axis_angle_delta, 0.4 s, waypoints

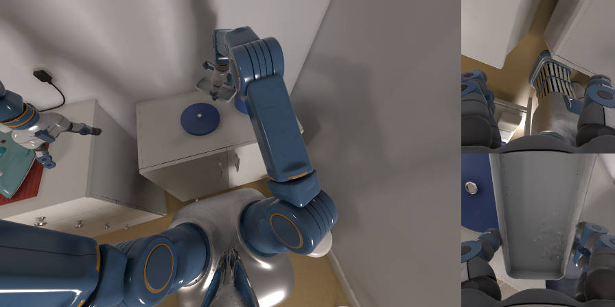R 636 -145 924, 8 8 -99, 69 -73 -1, 82, tips 0 -53 116, 15 51 117, -15 51 117. L 400 370 1052, 0 0 -100, 48 -88 0, 115, tips 0 72 116, 15 -71 117, -15 -71 117. Camera 40 -18 1467, 43 -13 -90, -28 -96 0

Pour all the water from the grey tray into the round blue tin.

right position: 1.6 -8.4 0.0; rotation: 0.02 0.04 -1.00 3.2; gripper: 6.7; thumb: 0.0 2.0 -0.2; index: 0.0 -1.9 -0.1; middle: 0.0 -2.0 -0.1
